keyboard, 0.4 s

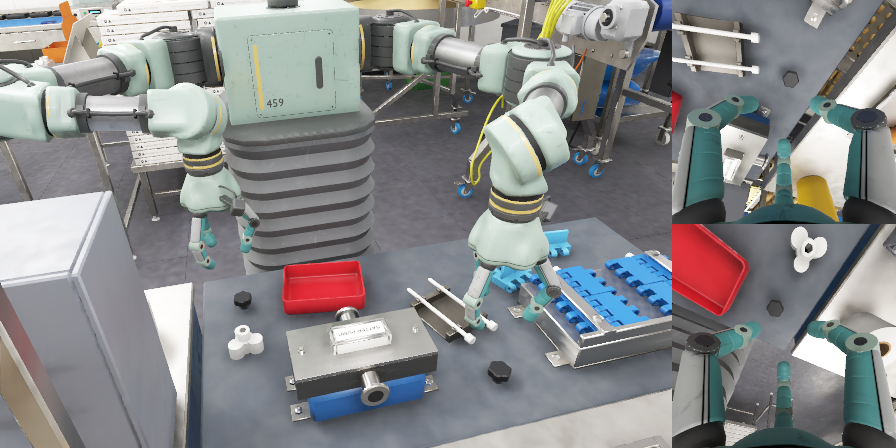R -216 455 677, 1 100 -1, -98 0 -19, 61, tips 0 -39 147, 33 19 146, -34 19 147. L 202 445 498, 0 100 -1, 94 0 -35, 67, tips 0 42 146, 36 -21 147, -36 -21 147. Base. Camera 590, -2 52 85, 100 4 0

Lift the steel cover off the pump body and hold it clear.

R> a14 r18 s4 e20 L> a103 r6 w6 e30
